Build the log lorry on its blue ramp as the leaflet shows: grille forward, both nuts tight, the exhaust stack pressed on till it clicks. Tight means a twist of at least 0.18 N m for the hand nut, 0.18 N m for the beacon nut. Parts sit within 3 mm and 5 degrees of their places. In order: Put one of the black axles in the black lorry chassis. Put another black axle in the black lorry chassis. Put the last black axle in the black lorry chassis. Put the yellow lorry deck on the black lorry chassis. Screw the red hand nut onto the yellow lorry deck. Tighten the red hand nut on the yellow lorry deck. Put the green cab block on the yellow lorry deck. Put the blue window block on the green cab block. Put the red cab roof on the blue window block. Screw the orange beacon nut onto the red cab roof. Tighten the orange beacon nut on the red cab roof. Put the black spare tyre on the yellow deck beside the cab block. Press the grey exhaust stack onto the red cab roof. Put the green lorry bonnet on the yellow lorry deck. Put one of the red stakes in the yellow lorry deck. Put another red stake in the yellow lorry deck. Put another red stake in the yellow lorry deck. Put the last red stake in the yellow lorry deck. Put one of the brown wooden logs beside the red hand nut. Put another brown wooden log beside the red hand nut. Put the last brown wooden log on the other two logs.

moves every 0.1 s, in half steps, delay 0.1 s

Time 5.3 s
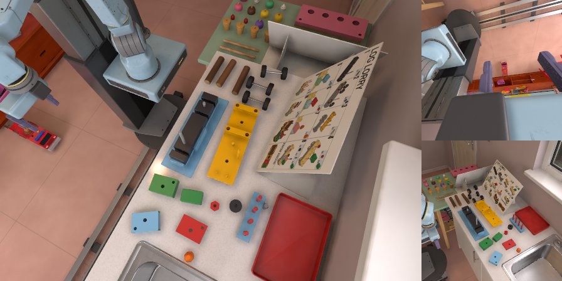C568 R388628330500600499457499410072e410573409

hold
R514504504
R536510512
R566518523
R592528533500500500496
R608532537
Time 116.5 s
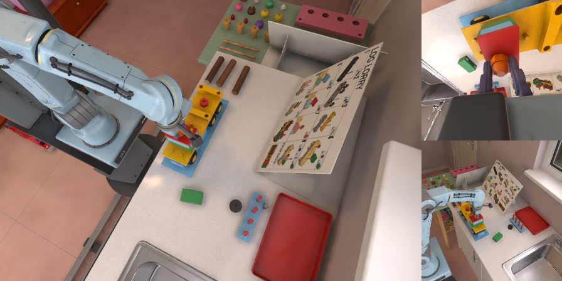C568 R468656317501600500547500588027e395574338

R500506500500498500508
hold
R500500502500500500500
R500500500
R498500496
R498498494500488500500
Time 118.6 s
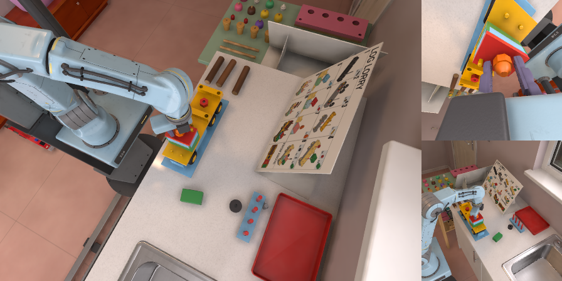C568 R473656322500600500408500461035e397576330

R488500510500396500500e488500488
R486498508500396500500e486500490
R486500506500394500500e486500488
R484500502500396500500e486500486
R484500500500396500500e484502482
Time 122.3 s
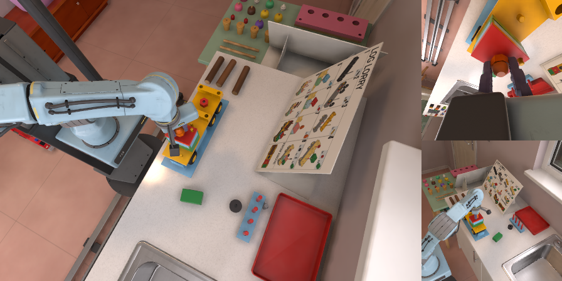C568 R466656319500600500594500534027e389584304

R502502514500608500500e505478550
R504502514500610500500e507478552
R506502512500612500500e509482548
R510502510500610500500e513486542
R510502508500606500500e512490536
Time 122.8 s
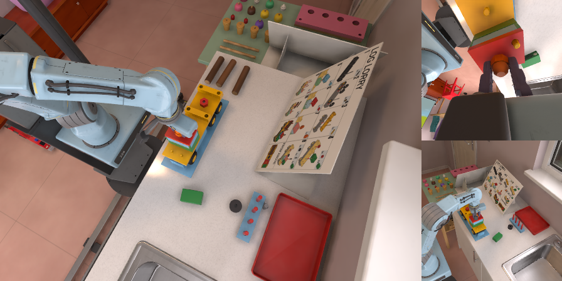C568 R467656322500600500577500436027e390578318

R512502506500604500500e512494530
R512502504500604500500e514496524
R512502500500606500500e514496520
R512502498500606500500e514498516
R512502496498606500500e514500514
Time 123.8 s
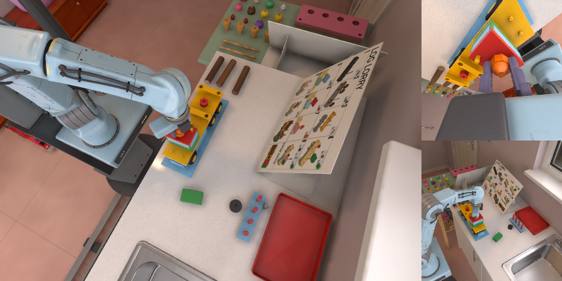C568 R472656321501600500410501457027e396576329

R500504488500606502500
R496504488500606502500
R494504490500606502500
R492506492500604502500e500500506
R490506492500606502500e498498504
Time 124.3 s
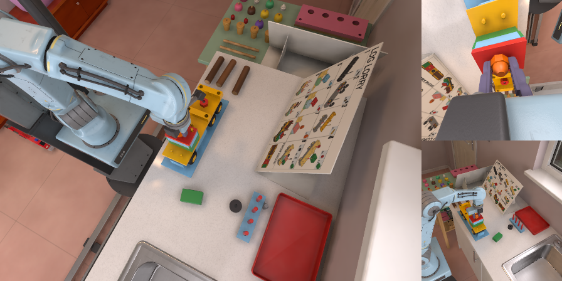C568 R472656318501600500415501553027e397575333

R488506494500606502500e498498508
R488506496500604502500
R488506500500602502500
R488506502500600502500
R490506502500576502500
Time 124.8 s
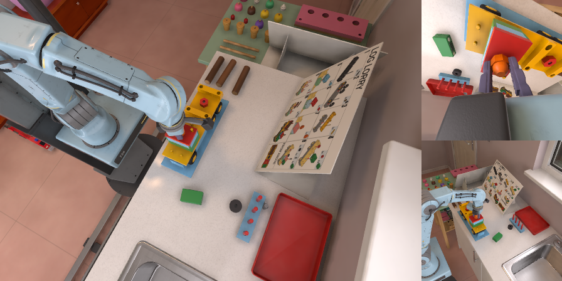C568 R469656316501600500499500600027e396575336

R494506502500542502500
R498504502500522502500
R498504502500516500500
R498506502502518500500
R498506502502518502500e506500510
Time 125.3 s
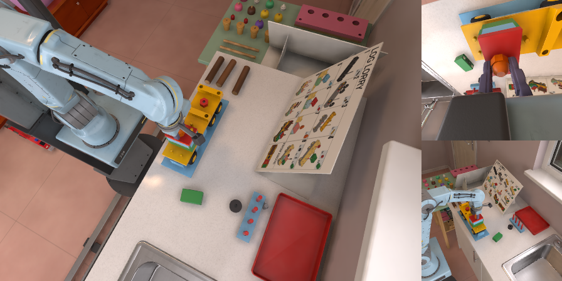C568 R468656317501600499541500591027e395574338

R498506502500512502500
hold
hold
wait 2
R500504500502498500510
R500504500502498500508
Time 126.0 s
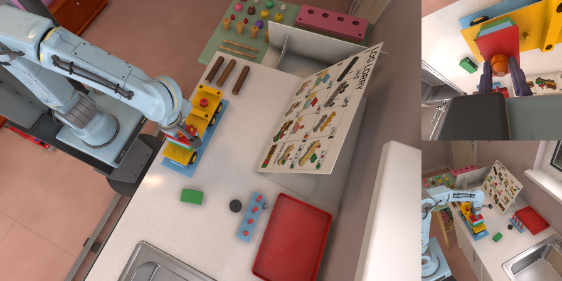C568 R468656317501600499550500587027e395574340

hold
R500502502500500502500
hold
R498500498
R498500494500494500500
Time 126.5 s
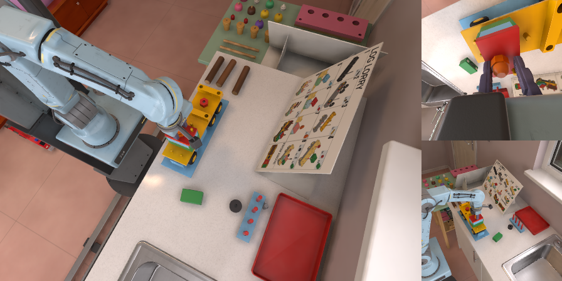C568 R467657317500600500550500587035e396574340

R500500494500474500500
R506500496500450500500
R512500496500426500500
R514500498500408500500
R514502502502398500500
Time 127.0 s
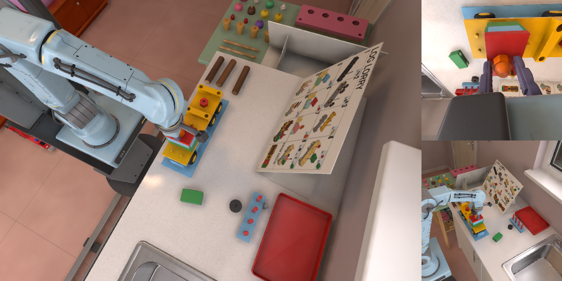C568 R468657316500600500517500599035e396574338

R514502504502396500500
R514500506500396500500
R514498510500394500500
R512500512500394500500
R508500512500396500500
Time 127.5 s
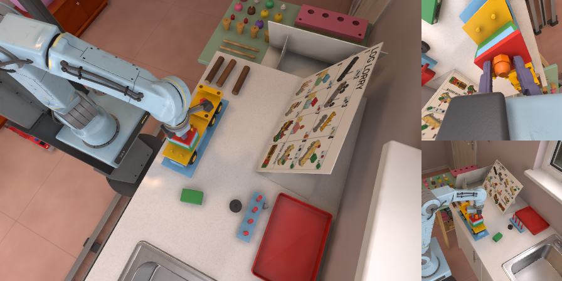C568 R472657317500600500427500568035e399576335

R504498514500394500500
R502500516500396500500
R500500516500396500500
R496500516500394500500
R492498514500396500500
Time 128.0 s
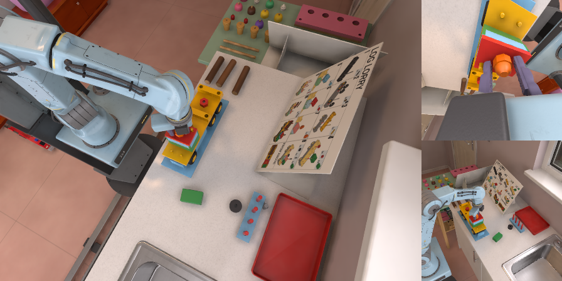C568 R474657321500600499403500476035e398576334

R490500512500396500500
R488500510500396500500
R486500506500398500500e486498490
R486500504500400500500
R486500500500402500500
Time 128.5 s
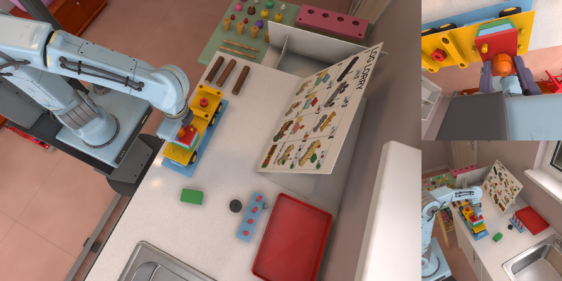C568 R471657324500600499467499405035e395575333

R486500502500400500500
R484500498500400502500
R486500492500400500500
R488500490502400500500
R490500490500400500500e488502480
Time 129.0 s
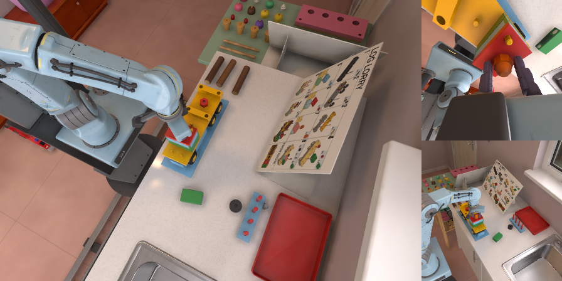C568 R467657323500600499557499418035e391574332

R492500488500400500500
R494500484500398500500
R498500484500398500500
R502500484500398500500
R504500486502394500500
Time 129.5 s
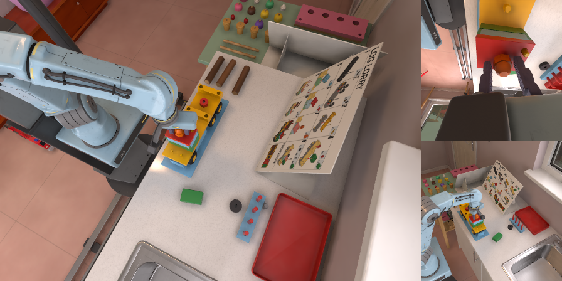C568 R465657320501600499600499500035e389575326

R506500486502394500500
R508500486500398500500e501520446
R508500490500420500500e503520452
R506502494500444500500
R504502498500472500500
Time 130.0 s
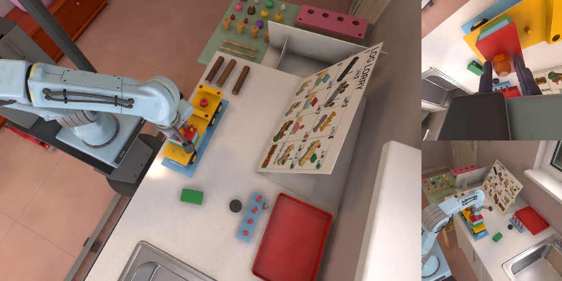C568 R467657316500600500560500580035e389580313

R502500500
hold
hold
hold
R502500504
R502500506500500500465
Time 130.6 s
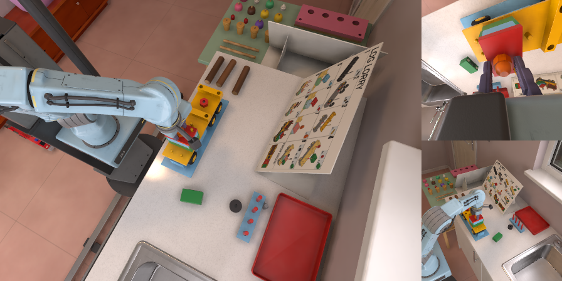C568 R467657316500600500549500587035e389581311

R502500506
hold
hold
hold
hold
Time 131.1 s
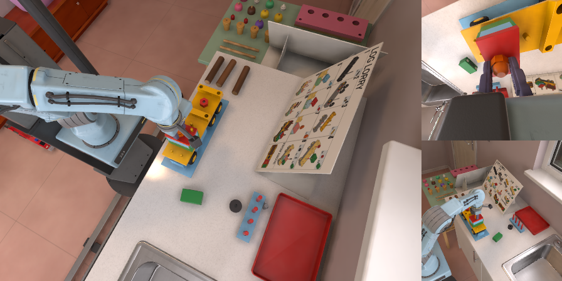C568 R467657317500600500549500587027e390581312

R500500500500504500500
R498500502500524500500
R496500504500548500500
R494500506500576500500
R494500510500600500500
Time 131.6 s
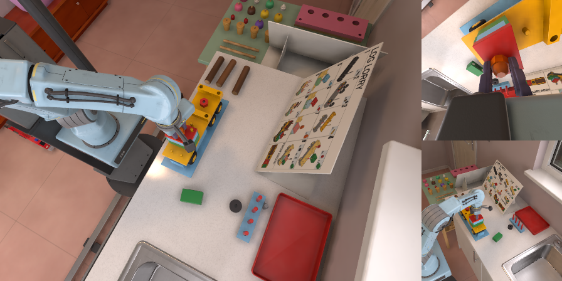C568 R467657318500600500570500571027e389579314

R496500512500608500500
R498500512500606500500
R500500512500604500500
R502500512500602500500
R504500510500602500500
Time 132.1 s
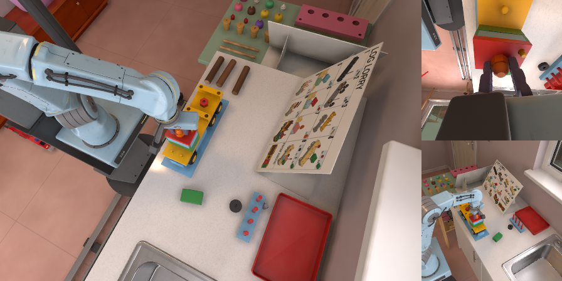C568 R466657321501600500598499480027e390575326

R506500510500600500500
R506500508500598500500e508500508
R508500506500602500500
R510500504500600502500
R512500504500600502500
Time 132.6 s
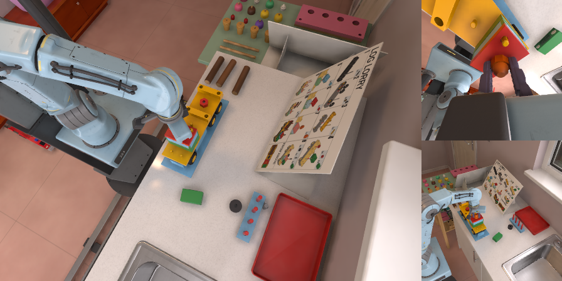C568 R468657323501600500540499408027e392575331

R512500502500600500500
R510500500500602500500
R510500498500600500500
R510500496500600502500
R508502494500600502500
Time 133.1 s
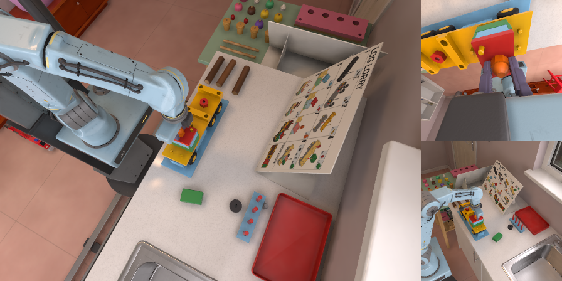C568 R471657323501600499449500414027e395575334

R506502492500604502500
R504502492500602502500
R502502490500606502500e506502498
R500502490500606502500
R498504490500606502500
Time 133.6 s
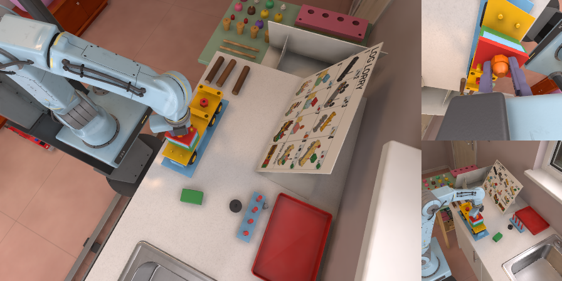C568 R472657320500600500400500496027e398575335

R496504490500604500500
R494504492500606502500
R492504492500606502500
R490504494500604500500
R490504496500606500500
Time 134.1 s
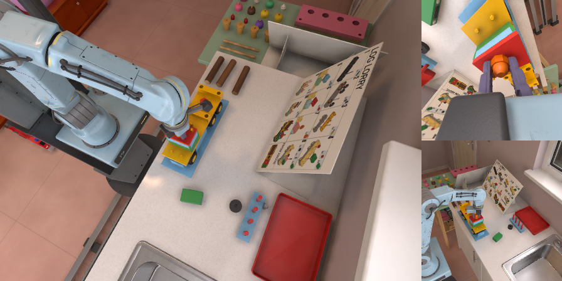C568 R471657317500600500442500582027e398575337

R490504498500606502500
R490504500500602500500
R490504502500596500500
R492504502500566500500
R496502502500536500500
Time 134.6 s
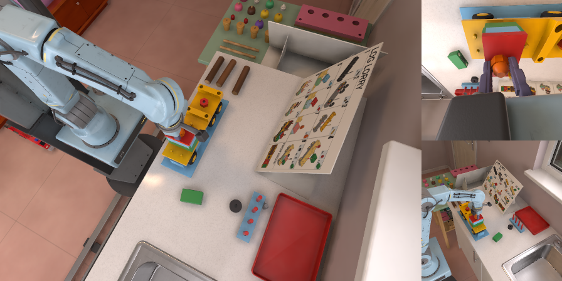C568 R468657317501600500531500595027e397574340

R498502502500524500500
R498502502500520500500
R498504502500522502500
R500502502500520502500e506500512
R500502502500514500500
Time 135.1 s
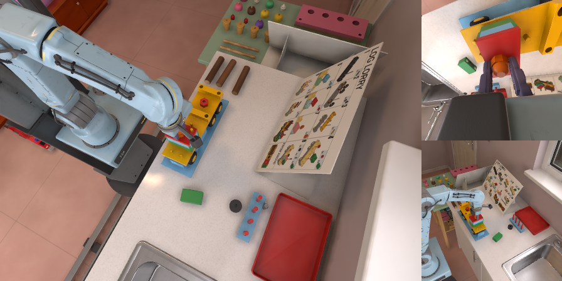C568 R467657317500600500549500587027e396574341

hold
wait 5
R500502500
R500502500500502500510
R500502500500502500505
hold
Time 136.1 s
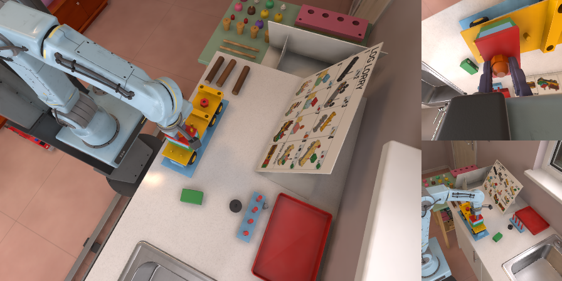C568 R467657317500600500552500586027e397574343

R500502500
hold
hold
hold
R500476500
R500450498500498500500
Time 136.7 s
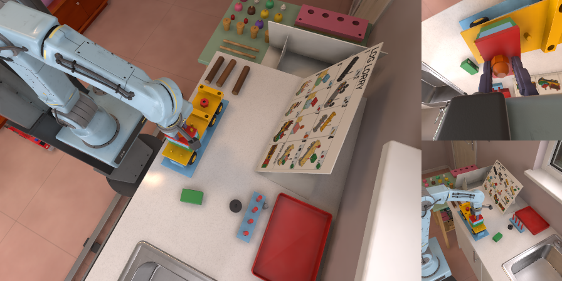C568 R467657317500600500552500585032e397574343

R508428492500488500500
R518428482502472502500
R534466468502444506500
R545512455502420508505
R555538447502408510500
